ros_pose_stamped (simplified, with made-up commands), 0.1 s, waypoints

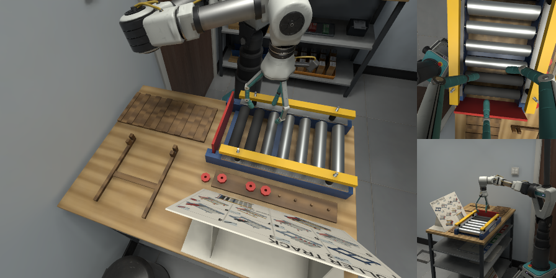R 414 -391 157, -1 4 -100, 10 -99 -4, 75, tips 0 -25 200, 47 27 199, -46 27 200. Base. Camera 669 -819 683, -47 33 -82, 66 75 -7
pose: {position: {x: 0.4138, y: -0.3907, z: 0.1566}, orientation: {x: -0.999, y: -0.050, z: 0.003, w: 0.021}}
gripper: {position: 0.0752}
thumb: {thumb_x: 0.0000, thumb_y: -0.0246, thumb_z: 0.1997}
index: {index_x: 0.0467, index_y: 0.0270, index_z: 0.1993}
middle: {middle_x: -0.0463, middle_y: 0.0268, middle_z: 0.1995}
base: {forward: 0.0000, left: 0.0000, turn_left: 0.000}

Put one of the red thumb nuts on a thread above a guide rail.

pose: {position: {x: 0.4136, y: -0.4598, z: 0.1624}, orientation: {x: -0.999, y: 0.032, z: 0.003, w: 0.012}}
gripper: {position: 0.0749}
thumb: {thumb_x: 0.0000, thumb_y: -0.0254, thumb_z: 0.1997}
index: {index_x: 0.0469, index_y: 0.0275, index_z: 0.1991}
middle: {middle_x: -0.0462, middle_y: 0.0266, middle_z: 0.1996}
base: {forward: 0.0000, left: 0.0004, turn_left: 0.000}
